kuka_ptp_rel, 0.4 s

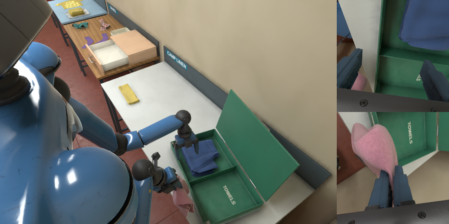R joints -49 -17 139 -30 -105 142, 338 -83 295, 51 -14 -85, 82 -23 53, 10. L joints -10 16 84 15 -101 -93, 516 78 174, -6 -25 -96, 96 -27 1, 94. Torso joints 843. Base. Camera 109 -412 1111, 38 60 -70, 83 -56 -4

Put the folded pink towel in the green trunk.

R: PTP_REL {A1 7.03, A2 1.74, A3 -4.21, A4 8.57, A5 -0.09, A6 -3.02}
R: GRIP(5.9)
